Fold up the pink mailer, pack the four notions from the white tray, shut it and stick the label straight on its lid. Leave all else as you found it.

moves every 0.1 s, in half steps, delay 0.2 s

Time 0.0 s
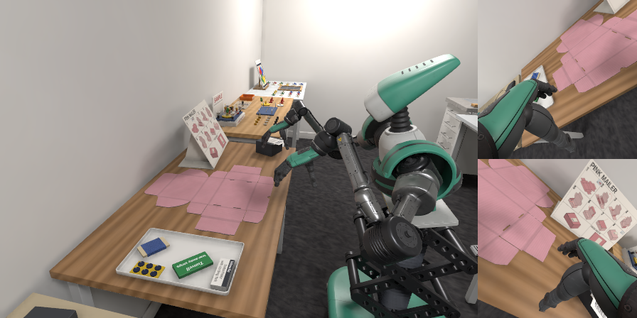C523 R549631594500600501403500523096t515488623i521606624m504606625r487607622l472604602e631638609 L548612465500600500598500478096t515512623i521394624m504394625r488393622l472396602e590611391

hold
R502492499 L502492499
R502476499501500502500e504478498 L502478499501500502500e503484503
R502458499e509456496 L504460498e508468503
R503442501e511440495 L504444500e510454507
R504442500e507440492 L506442499e506454508
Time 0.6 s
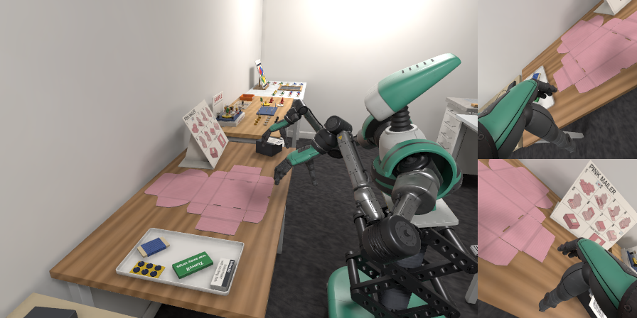C523 R548628594499600501403499523096t515488623i521606624m504606625r487607622l472604602e631637609 L548609465500600500598500478096t515512623i521394624m504394625r488393622l472396602e590610391

R502448499e507444492 L500448500e508454507
R497454499e510446493 L498454501e509456505
R499458498e510448493 L498458501e511458504
R500460500e512450492 L500458500e511458504
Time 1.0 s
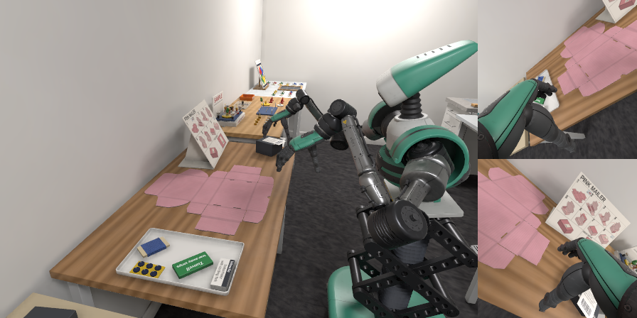C523 R549616594499600501403499523096t515488623i521606624m504606625r487607622l472604602e633625607 L549598464499600500598501478096t515512623i521394624m504394625r488393622l472396602e592601393

R500462500e512452492 L500460500e511458504
R498466501e511454491 L498464501e511462504
R498476501e514460492 L496476502e514466502
R500492500499500498500 L498492501499500498500e510484502
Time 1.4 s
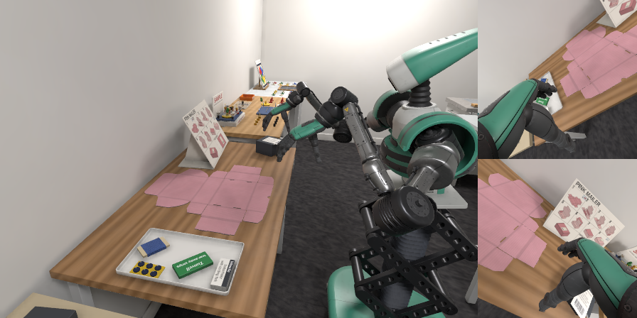C523 R549607594499600501403499523096t515488623i521606624m504606625r487607622l472604602e635612606 L548588465500600500598500478096t515512623i521394624m504394625r488393622l472396602e594590394

R500502500
hold
hold
hold
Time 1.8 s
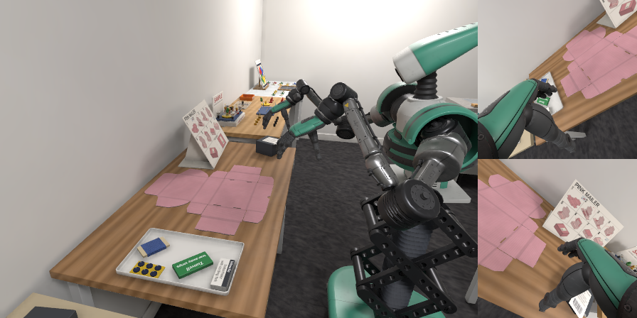C523 R549606594500600500403500523096t515488623i521606624m504606625r487607622l472604602e636609605 L548588465501600499598499478096t515512623i521394624m504394625r488393622l472396602e596589394

hold
B502500500
L500498500 B507501500
B514502499
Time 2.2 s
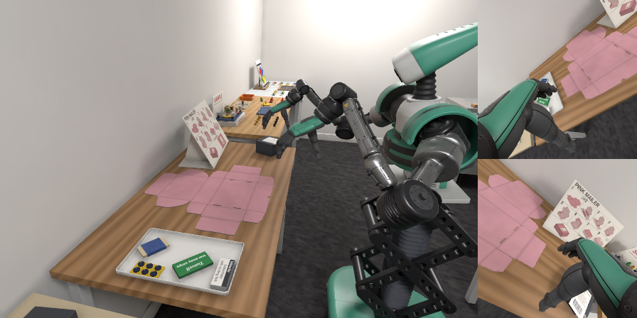C523 R549606594500600500403500523096t515488623i521606624m504606625r487607622l472604602e636609605 L548588465500600499598499478096t515512623i521394624m504394625r488393622l472396602e595588394

B522503499
B529503498
B535504498
B538504498
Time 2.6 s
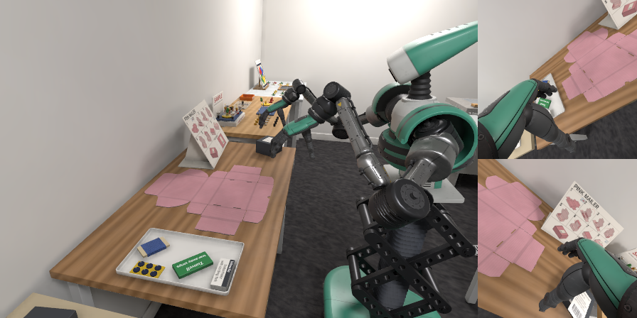C523 R543606595500600500403499523096t515488623i521606624m504606625r487607622l472604602e632609605 L542587465500600499598500478096t515512623i521394624m504394625r488393622l472396602e590588395

B540505498
B540505498
B539505498
B536504498
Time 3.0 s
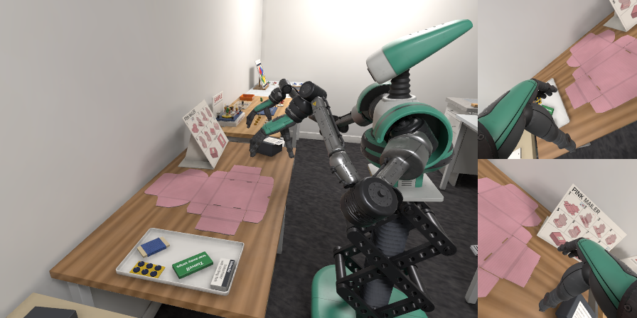C523 R527606597500600500403500524096t515488623i521606624m504606625r487607622l472604602e617609607 L526588468500600499597499477096t515512623i521394624m504394625r488393622l472396602e575588397

B531503498
B525503498
B518502499
B510501500
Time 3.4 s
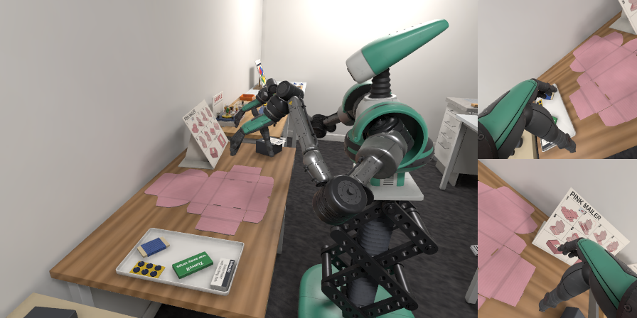C523 R513606600500600500403500524096t515488623i521606624m504606625r487607622l472604602e603609609 L511588471501600499597499477096t515512623i521394624m504394625r488393622l472396602e559588399

hold
hold
hold
hold
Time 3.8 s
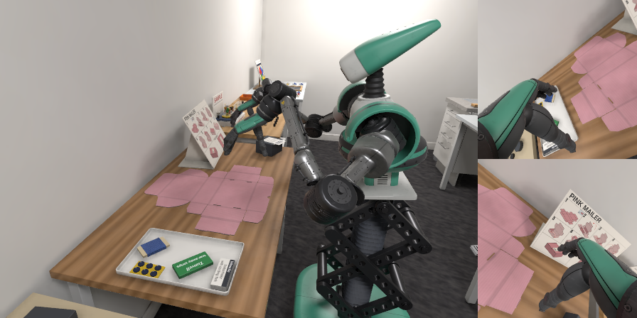C523 R510606600500600500403500524096t515488623i521606624m504606625r487607622l472604602e598609610 L508587471501600499597499477096t515512623i521394624m504394625r488393622l472396602e554588400

hold
R489528494500500496500t500502501i500498501m500498500r500498500l500499501 L473538508498500496500r500502500l500501501e506494493
R481556487498500492500t500506502i500497501r500496500l500498501 L452574516498500492500t500494502i500503501m500502500r500504500l500502501e504504498
R476574482497500488500t500502501i500498501r500498500l500499501 L439596520498500490500t500498501i500502501r500502500l500501501
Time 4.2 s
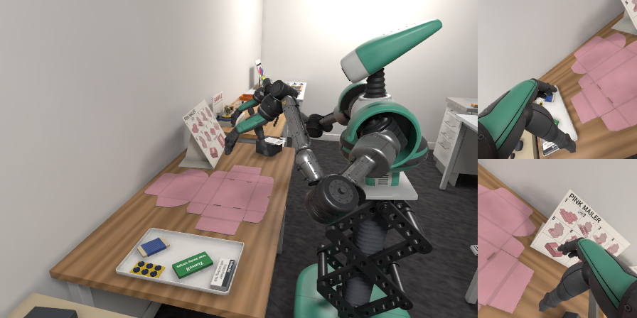C523 R510607600501600500403501524096t515488623i521605624m504606625r487606622l472604602e598609610 L507590472501600499597499477096t515512623i521394624m504394625r488394622l472396602e555588400

R477574484497500488500t500504501i500495501m500497500r500497500l500497501 L437598521500500491500t500495501i500503501r500503500l500502501
R475572485498500490500t500510502i500492502m500495500 L435598522498500492500t500485503i500509502m500506500l500502501
R477572484498500490500t500503500i500498500r500496500l500499501 L437598521498500492500t500496500i500504500m500505500r500504500
R477570484498500490500m500497500l500501500 L440598522498500492500i500501499m500504500l500501500
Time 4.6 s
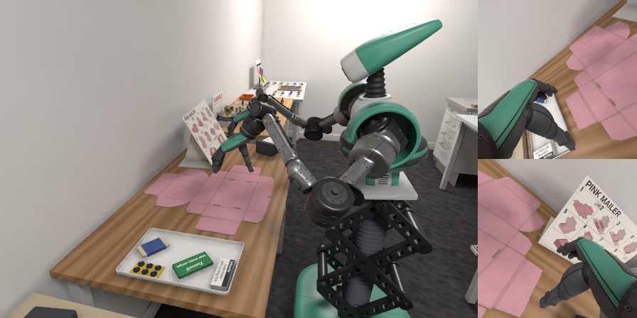C523 R506621597508600498403508524093t515493624i521599626m504603625r488603622l472600604e597612607 L496607475508600498597492477096t515508624i521398625m504396625r488397622l472399604e554592402

R477570484498500490500t500499499i500506498m500496500r500496500l499500500 L438596523498500492500t500503499i500495498m500503500r500504500l500501500
R479570483498500490500i500505498m500497500l500498501 L438596523498502492500i500495498
R482568486498500492500t500502500m500496500r500497500l500498501 L438598523498502492500i500495498m500504500r500504500l499500500
R489560490499500494500t500502500i500505498r500498500 L445598519498500492500t500500499
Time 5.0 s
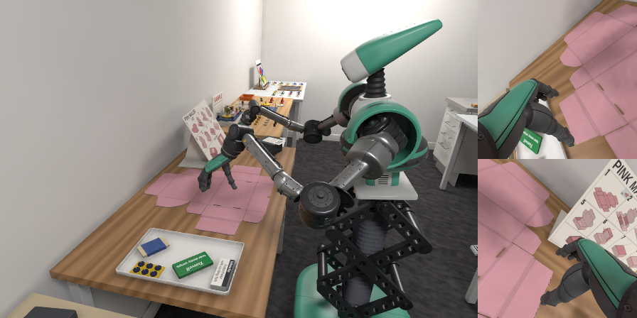C523 R501637593516599496404517524085t515497625i521595627m504597625r488598622l472597606e594615601 L482628479515599496596484477084t515503626i521405627m504402625r488402622l473405607e550600412

R494552492500500496500t500507501r500498500l500499500 L452592516497500495500t500498499i500491497m500504500r500503500l499499500
R501548493499500498500t500501500i500507498m500498500r500498500l500498501 L474582510498500496500r500502500
R507544497t500501500i500501498r500498500 L495570504t500497501i500495499
R508526498t500501500i500500499m500499500l500501500 L504542500t500485501i500505501m500505500
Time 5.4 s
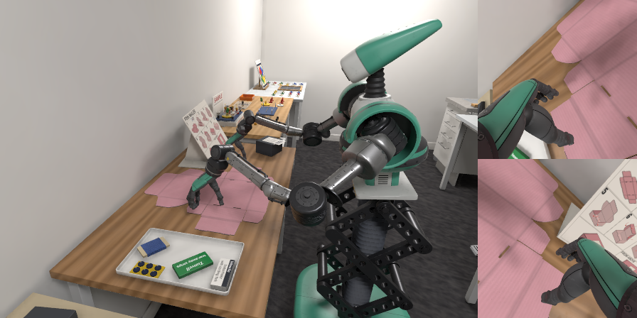C523 R499649591520598495405521523079t515501625i521596627m504595625r488596622l473594607e593617599 L473647482521598495595478476082t515501624i520402626m504406625r488405622l472405607e547605421

R504508500500500500500t500515501i500497501m500496500 L504516498t500499500i501500499m500501500
Rt500500499i500503499m500499500 L500500500i501502499m500499500
Rt500497499i500499499
Ri500499499 Li500503499
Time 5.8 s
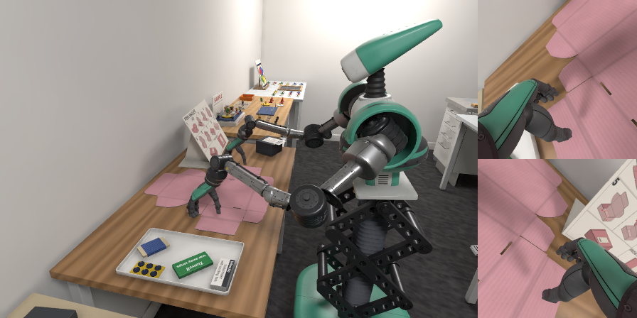C523 R500652591520598495405521523071t515508625i521597627m504592625r488594622l473594607e595618598 L473652482521598495595479477076t515496625i521403626m504408625r488406622l472405607e549607421

R500504500t500499500i500498499 L503504501t500496500i500502500m500501500
R501510497t500498500i501502499 L504510500t500501500i500503500m499500500
R501518497t500499500i500498499 L505516497m499500500
R502516499 L504516498m500499500
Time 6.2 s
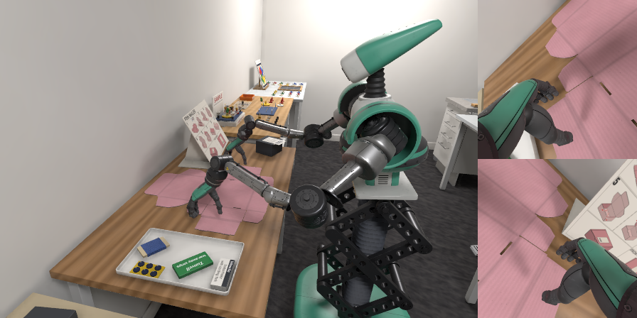C523 R500653591520598495405521523077t515502624i521595626m504593625r488594622l473594608e595619598 L474654482521598495595479477076t515497625i521406625m504407625r488406622l472405607e549607421

R500514500i500498500 L500514500
R500510500 L500510500
R500508500 L500506500
R502504499 L500504500
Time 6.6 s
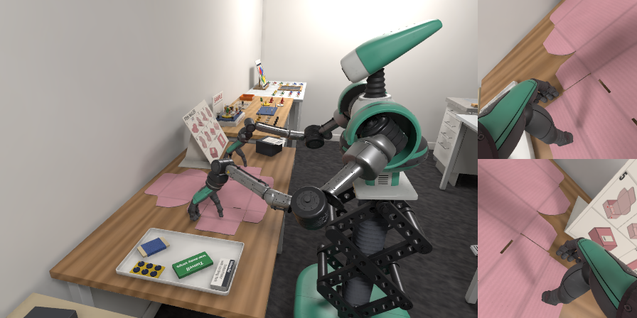C523 R500656591520598495405521523078t515501624i521594625m504593625r488594622l473594608e596619598 L474656482521598495595479477078t515500625i521407625m504406625r488406622l472405607e550608421

R502504499 L500504500
R500504500 L502506499
R500504500
Rm500501500 L502506499500500500500
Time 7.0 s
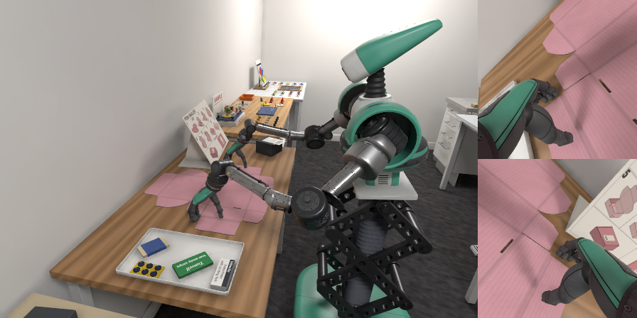C523 R501657591520598495405521523078t515501624i521593626m504593625r488594622l473594608e596619598 L474657482520598495595479477078t515500625i521407625m504407625r488406622l472405607e550608421

hold
L500504500
hold
B499500500
Li499499500m500499501 B492500500
Rm500501500 B479500500
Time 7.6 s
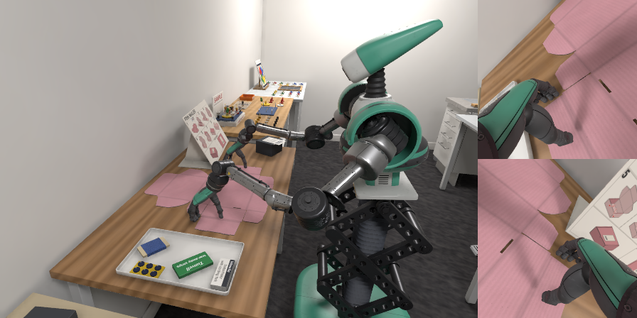C523 R501657591520598495405520523078t515501624i521593626m504593625r488594622l473594608e596620598 L474657482519598495595480476078t515500625i521407625m504407625r488406622l472405607e550609421

Ri500499500 B463500500
Lm500503501 B450500499
Ri500497500 Lm500504501 B440500499
Ri500497500m500498501 Li501501500m500505501 B436501499
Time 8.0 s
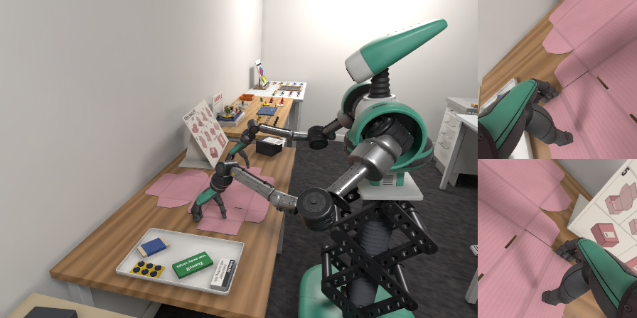C523 R506657590519598495405520523080t515501624i521596625m504595625r488594622l473594608e603619596 L479657481519598495595481476081t515500625i520406625m504403625r488406622l472405607e557608419

Lm500504501 B437501500
Ri500500501 Lm500504501 B443500499
Ri500501500m500498501 B452500499
Lm500502500 B465500499
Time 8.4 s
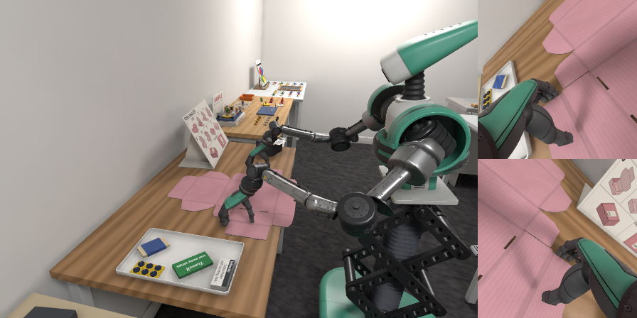C523 R535657582520598495405520524078t515501624i521592625m504594625r488594622l473594608e633620588 L508657474519598495595481476078t515500625i521407625m504407626r488406622l472405607e587609412

B481500500
Rm500499500
Lm500499500
Rm500501499 Lm500498500
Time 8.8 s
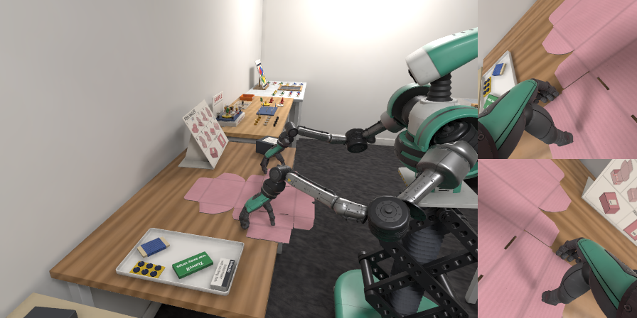C523 R548657580520598495405520524078t515501624i521593625m504593626r488594622l473594608e643620586 L521657471519598495595480476077t515500625i521407625m504409626r488406622l472405607e596609410

Lm500496500
Rm500505500 Li500497500m500495500
Ri500501500 Lm500495500
Rm500503500 Lm500495500
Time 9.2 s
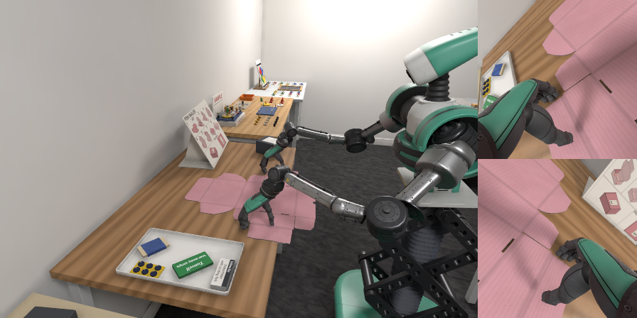C523 R547657580520598495405520524077t515501624i521593625m504592625r488594622l473594608e642620586 L520657471519598495595480476077t515500625i521408625m504409625r488406622l472405607e596609410

Li499499500
hold
Rm500503500 Lm500496500
R498496501501498502500t500502500i500498500m500499500r500497500l500499500 L501496502500502500500t500498500i500501500m500499500r500502500l500502501
R495474498502486513500t500505500i500497500 L515476513503514501500t500497500m500501500
R490452498500474524500t500511501i500494501m500496500r500496500l499498501 L532456529504530503500t500490500i500505500m500505500r500503500l500503501
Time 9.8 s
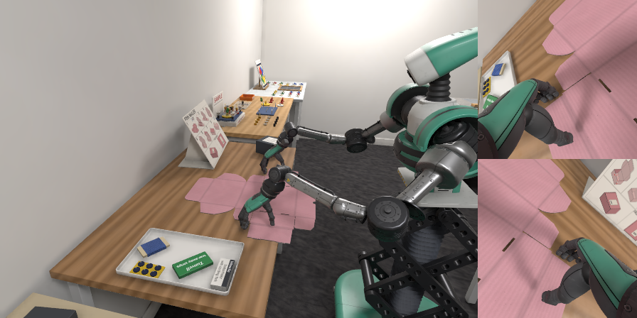C523 R547657580520598495405520524078t515501624i521593625m504593625r488594622l473594608e642620586 L520657471519598495595480476079t515500625i521407626m504406625r488406622l472405607e596609410

R490452498502462537500t501521500i500489501m500493500l499501500 L556460542506546504500t501479500i500511501m500508500
R495470498503454543500t500501500i500498500m500498500l499500500 L572478550506556504500t500500499i500501500m500502500r500502500
R496486497503450547500t500498499i500500499m500499500r500497500 L582494552507560506500t500502500i500500499m500501500r500503500l500501501
R495490498503450547500t499492499i500501499m500497500r500496500 L583496554509560505500t499508499i500499499m500501500r500504500l500502501
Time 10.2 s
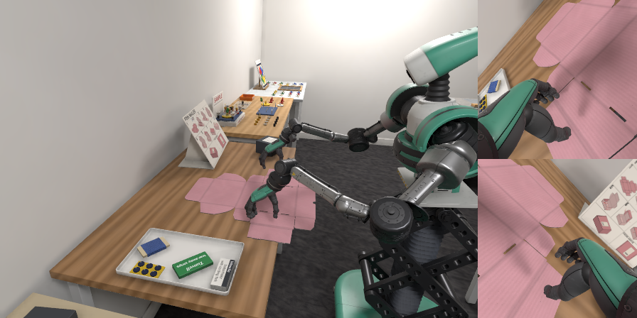C523 R544650579502600499400502504056t516515625i521585626m504588625r488590622l472591609e647620589 L528651478516599494587483454058t516486625i521414626m504412625r488409621l472408608e597608407

R493494499503450547500i500499500l500498500 L582498552509560505500t500503500
R493496499503450547500t500501500i500497500m500498500l500497500 L580498553508562503500t500499500i500502500m500503500r500502500
R494496501503450547500t500503500r500497500l500497500 L580498553508562503500t500497500i500502500m500501500r500502500l500502500
R494498501503450547500t500509500i500496500m500499500r500496500l500497500 L581496554509562505500t500491500i500505500m500501500r500503500l500504500
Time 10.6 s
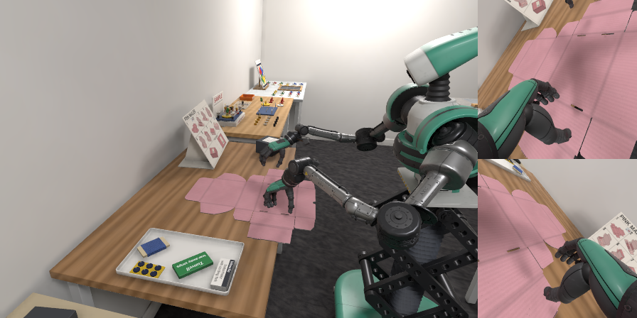C523 R542647578466594495413467465062t515509624i521585625m504586625r488586622l472587609e660621595 L546650490509599493556490418065t515493624i521413625m504413625r488413621l472410609e600609403

R491496500503450547500t500502500m500496500 L583496554509560505500t500499500i500501500l500503500
R490496498503450547500t500508500i500495500m500497500r500496500l500496500 L582498552509560505500t500493500i500505500m500504500r500503500l500503500
R490494498503448549500t500499500i500498500r500498500l500498500 L580500551509560505500t500501500i500501500m500502500
R490494498503448549500t500501500i500497500m500495500r500496500l500496500 L576508548506558504500t500498500i500502500m500501500r500503500l500503500
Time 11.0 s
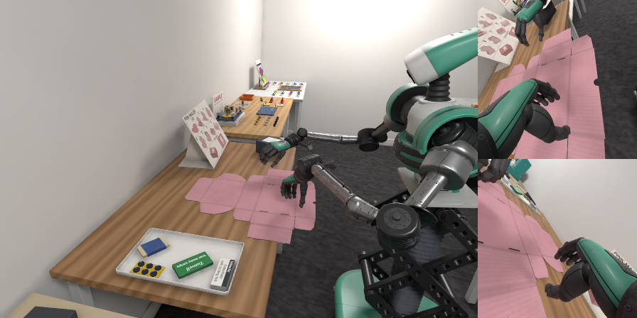C523 R540646578444581483439446441054t515514624i521582625m504584625r488583622l473584609e662621595 L560650499504600496522495403058t515488624i521416625m504414625r488415621l472414609e601610404

R488494499503448549500i500498500l500498500 L555526536504542503500t500490499i500506500m500503500
R488494499504452547500t500502500i500499500m499500500 L529542519503522501500t500501500i500501500m500501500
R492496497503470530500t501509499i500496500m499500500 L510536506502508499500t500494499i500504500m500503500
R496498497503488512500t500501500i500499500m500499500 Lt500506500i500498500m500502500
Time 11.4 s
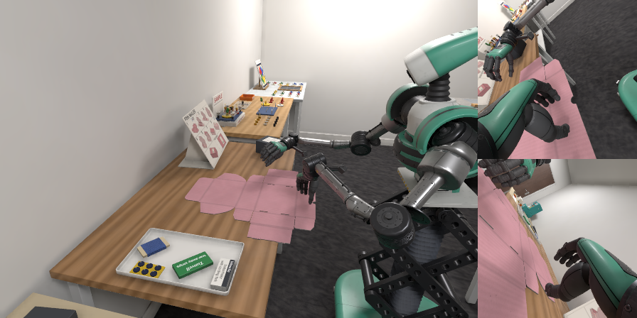C523 R537645578429560462484435426048t515515624i521578625m504579625r488579622l472581609e650623587 L573653508500600499488499401048t515482624i521421625m504417625r488418621l472417609e600613409

Rt500503500i500497500m500497500
Rt500496500i500501500
Rt500497500m500499500
R498502501i500502500 L497504499501500502500
